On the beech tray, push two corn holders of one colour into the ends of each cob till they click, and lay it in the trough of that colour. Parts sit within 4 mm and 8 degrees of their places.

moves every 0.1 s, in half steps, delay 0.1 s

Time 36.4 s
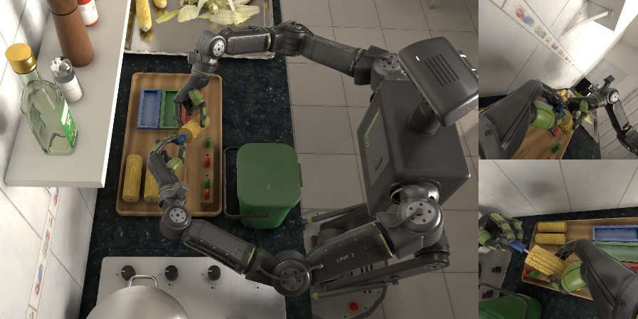C559 R487766438532560426412547500038t518526624i524579625m506579625r490543556l478542551e556750510 L476751411540515591590515458007t515465624i524444625m506441626r490457556l478458551e549761332

Lt500482493m500511495
Lt500480492i497509496m500512494
Lt501476490i497511495m499514493
hold
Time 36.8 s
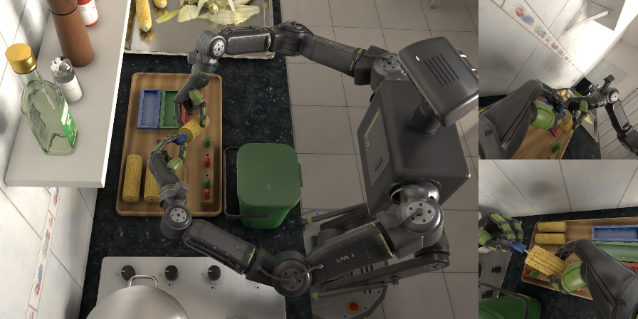C559 R487766438532560427412547500038t518526624i524579625m506579625r490543556l478542551e556750510 L476751412540515591590515458007t515465624i524445625m507441626r490457556l478458551e549761332

Rt504530489 L505500503502500499500i498511496
L505502505
L506502509
hold
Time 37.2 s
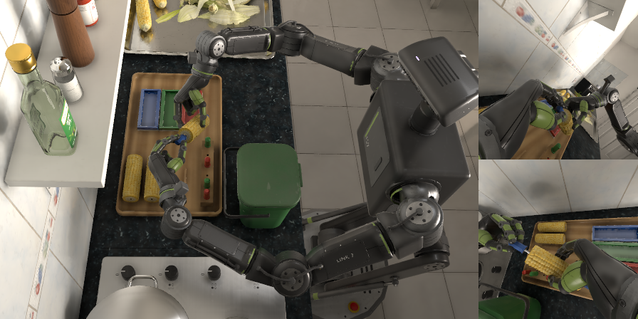C559 R487766438532560427412547500038t518526624i524579625m506579625r490543556l478542551e556750510 L476752412539514591590515459006t516464624i524445625m506441625r490457556l478458551e549762332

L507502504
hold
hold
L507500504500498500500
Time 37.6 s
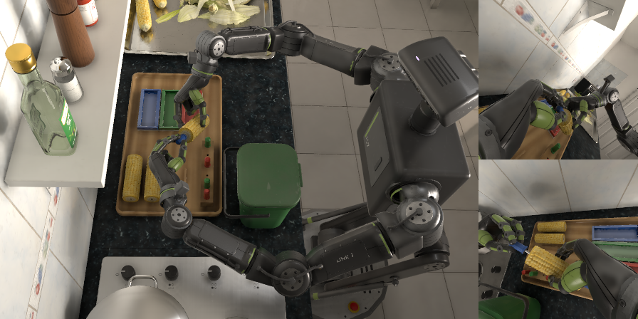C559 R487766438532560427412547500038t517526624i524579625m506579625r490543556l478542551e556750510 L476752412539514591590515459006t516464624i524445625m506441625r490457556l478458551e549762332

L507500504499498502500
L509500504499494504500
L511500503500492506500
L507500504497498503500
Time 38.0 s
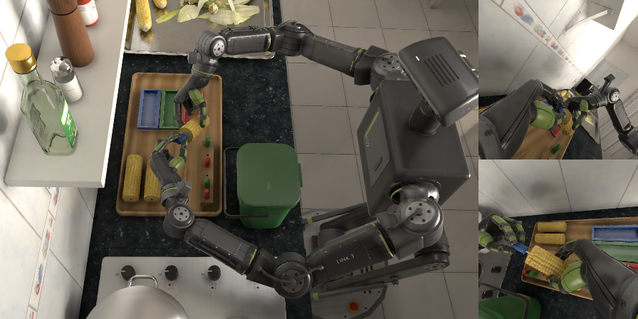C559 R487766438532560427412547500038t518526624i524579625m506579625r490543556l478542551e556750510 L477752413538515591590516460006t516464624i524445625m505441625r490457556l478458551e550763331

L503496505492504500500
L499498504495508495500
L497500505500510494500
L501502502507508494500
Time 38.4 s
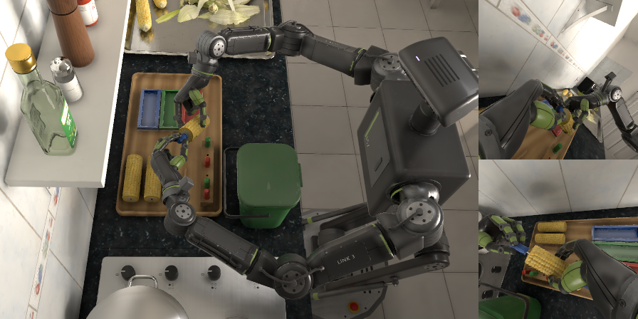C559 R487766438532560427412547500038t518526624i524579625m506579625r490543556l478542551e556750510 L477752413538518591590515459006t516464624i524446625m505441625r490457556l478458551e549761331

L504504499509502496500
L507504496510494499500t500477491
L510500497507492502500
L508498500499496502500
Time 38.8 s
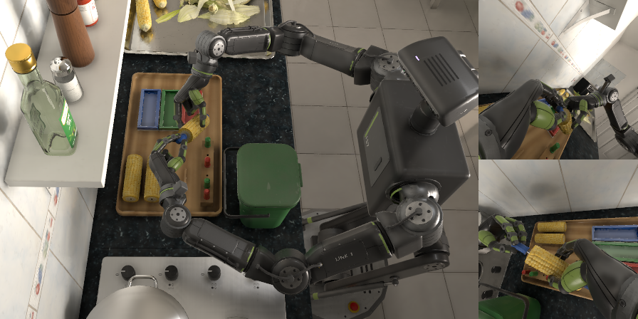C559 R487766438532560427412547500038t518526624i524579625m506579625r490543556l478542551e556750510 L476753413540512591590515459006t516464624i524446625m505441625r490457556l478458551e549763333

L505494503492500502500
Rt505530488m499485496
hold
hold
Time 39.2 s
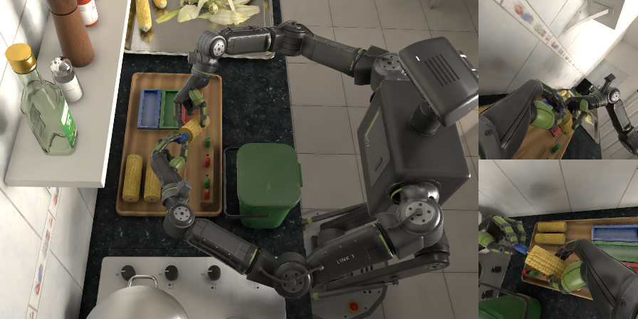C559 R487766438532560427412547500038t518526624i524579625m506579625r490543556l478542551e556750510 L477752413538515591590515460006t515464624i524446625m505441625r490457556l478458551e549763332

hold
Lt499488496i498505498m500507497
Lt499500500i500501500m500501500
Lt500502500i500498500m500498500
Lt500504500i500496500m500496500
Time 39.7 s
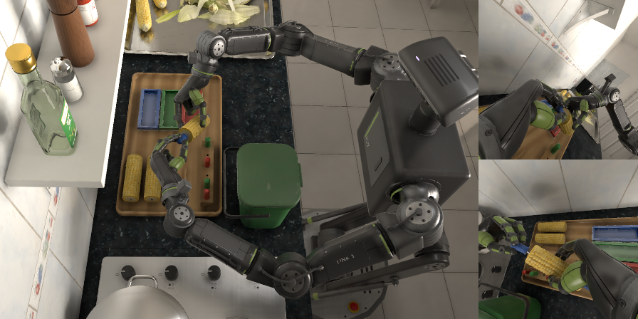C559 R487766438532560427412547500038t518526624i524579625m505579625r490543556l478542551e556750510 L477752413538515591590515460008t515466624i524445625m505440625r490457556l478458551e549763332

Lt500505500i501491500m500494500r500501502l500501501
Li500491500m501495500r501503503l500500503
Lt500502500i499495500m501496500r500502506l500501504
Rt502530489 Lm501499500r500501504
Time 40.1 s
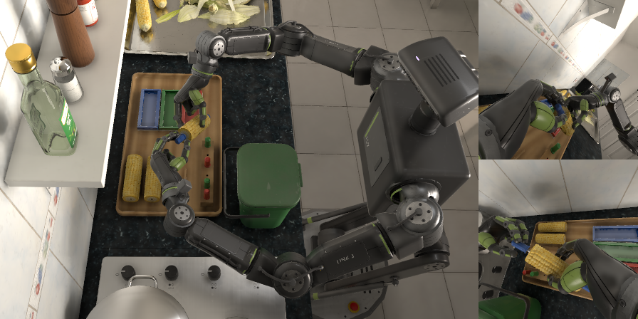C559 R487765438532560426412547499038t520526624i524579625m506579625r490543556l478542551e556750510 L477753413538515591590515460019t515470624i525437625m506435625r490459558l478459552e549763332

L504496499493500504500i499500500r500500503l501503504
L505496503478500510500m500501500r500500502l501502503
L505496505467502515500t500497500r500500504l501501504
L506494507465502515500t501490498i500504499m500505498r500500502l500500501e486444493
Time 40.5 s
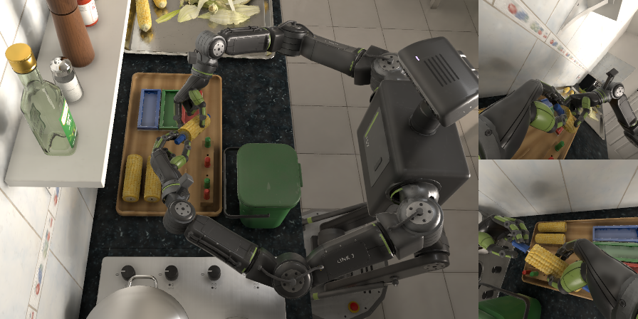C559 R486765438532560426412547500038t520526624i524579625m506578625r490543556l478542551e556750510 L477753414537526589590515458021t515471624i523436625m507434625r490460563l479461558e549760331

Rt500530489 L505496505472500511500t500497499i500501500m500502499r500500502l500500501e490454494
L504496501485500506500t501490497i499505499m500506498r500499499l500500499
Li499504499r500500497l501500497
Lt500492498m499505499
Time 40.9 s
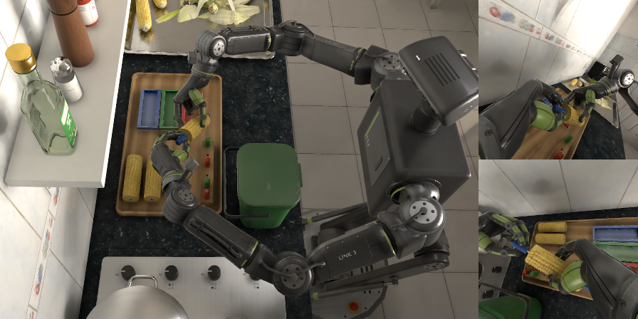C559 R487765438532560426412547500038t519526624i524579625m505579625r490543556l478542551e556750510 L477753415536542583588513455011t516464623i523439624m507437624r490460564l478461558e547752329

Lt501486495i499506498m499509497r500500497
Lt502480492i499508497m499513495r500500497l501499498
L504500501t501480491i499508497m500513494l501499498
L506504507t501480491i499508497m500515493r500500497l500499498
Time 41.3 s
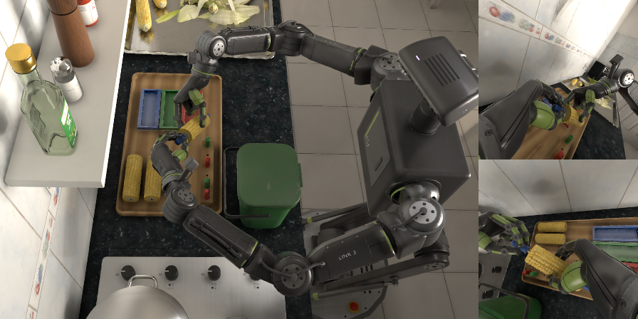C559 R487765438532560426412547500038t519526624i524579625m505579625r490543556l478542551e556750510 L477753415536542583588513455005t517461622i522443623m506437625r490460560l479461555e547752329

L510510514t500487495i500504499m500512495l500500498
L511518520501502498500r500499497l500500498
L515524525501504496500t500484494i499505499m499513495l500499498
L519528532t499481492i499507498m498514494
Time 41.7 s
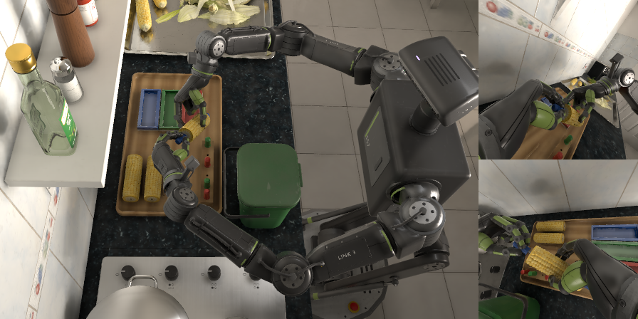C559 R487766439532560427412548501038t516526624i523579625m505579625r490543556l478542551e556750511 L478755417536541584588513455005t518461622i523444623m507437624r490459557l479460552e547753330

L519528532499504498500t499480491m499514494r499499499
L517520525t497481491i499506497m499512496r499498499l500499499
Rt503529489m501484496 L513514517t495481491m500511497
L514512515499504498500
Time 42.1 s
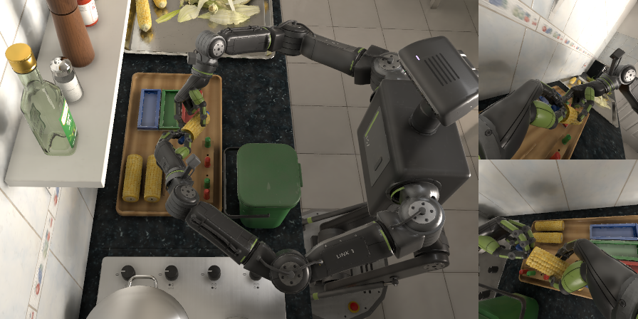C559 R487767439532560427413548501038t515526624i523579625m504579625r490543556l478542551e556750511 L479758420537541583588513455000t522459622i523447623m506441622r490458556l478459551e547755332

L510504508500502500500
L505492495498500501500t493481491i499505498m500510498
L502482483498500501500
L498478478499500502500
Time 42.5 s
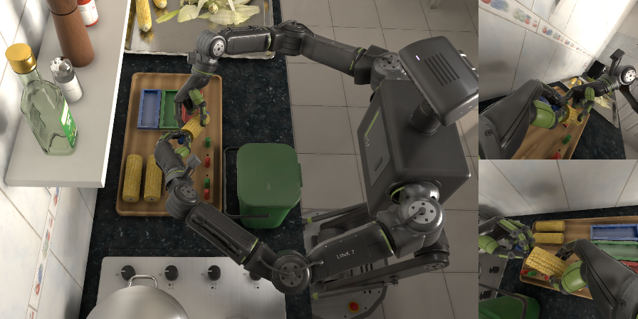C559 R487766438532560427412548501038t516526624i523579625m505579625r490543556l478542551e556750511 L479756419537542583588513455000t521459622i522447622m506441623r490457556l478458551e547755331

L497482482t493480491i499507498m500512496
Rt500529489 L499488488500498500500t491487494i500503499m500510496
Lt491485494i500504499m500511496
Lt492482492i499505498m500512495
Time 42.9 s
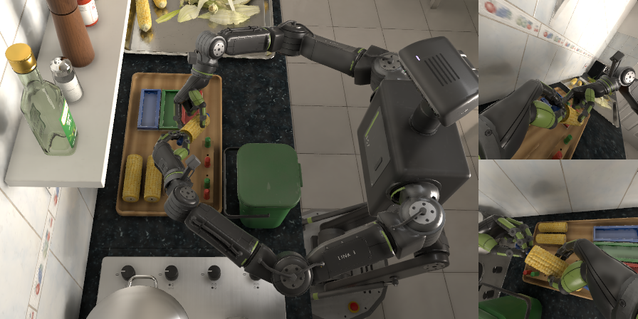C559 R486765437532560426412547500038t518526624i524579625m506579625r490543556l478542551e556750510 L478754417536542583588513455001t519460622i522448623m506440625r490457556l478458551e547753330

Lt493478490i499506498m500513494
Rt498530489 L501496496t497489495i499502499m500507497
L502500499t501500500i500499500m500501500
Lt500502500i500497500m499498500
